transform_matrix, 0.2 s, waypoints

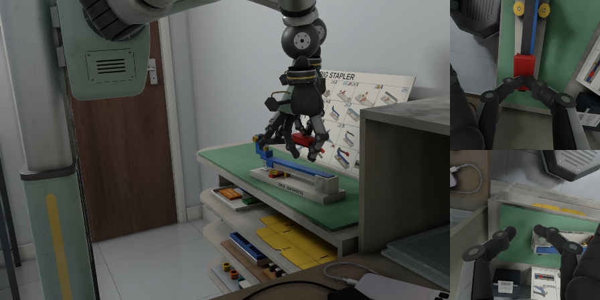R 422 -265 945, 1 0 -100, -42 91 -1, 25, tips 0 -22 145, 23 103 129, 0 21 147, -23 102 130. L 503 -106 956, -6 2 -100, 96 28 -5, 0, tips 0 8 145, 23 -100 132, 0 -5 147, -23 -101 131. Base. Camera 30 -1125 1203, 24 94 -25, 96 -26 -6
right matrix: -0.906 -0.423 0.005 0.422 -0.423 0.906 -0.003 -0.265 -0.003 -0.005 -1.000 0.945; gripper: 0.025; thumb: 0.000 -0.022 0.145; index: 0.023 0.103 0.129; middle: 0.000 0.021 0.147; ring: -0.023 0.102 0.130
left matrix: -0.279 0.959 -0.056 0.503 0.959 0.281 0.022 -0.106 0.037 -0.048 -0.998 0.956; gripper: 0.000; thumb: 0.000 0.008 0.145; index: 0.023 -0.100 0.132; middle: 0.000 -0.005 0.147; ring: -0.023 -0.101 0.131
base: 0.000 0.000 0.000

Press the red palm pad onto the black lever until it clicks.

right matrix: -0.906 -0.423 0.004 0.422 -0.423 0.906 -0.003 -0.265 -0.003 -0.005 -1.000 0.945; index: 0.023 0.102 0.129; middle: 0.000 0.020 0.147; ring: -0.023 0.102 0.129
left matrix: -0.280 0.958 -0.061 0.501 0.959 0.282 0.024 -0.106 0.040 -0.052 -0.998 0.949; thumb: 0.000 -0.023 0.123; index: 0.023 -0.095 0.136; middle: 0.000 0.040 0.107; ring: -0.023 -0.095 0.136
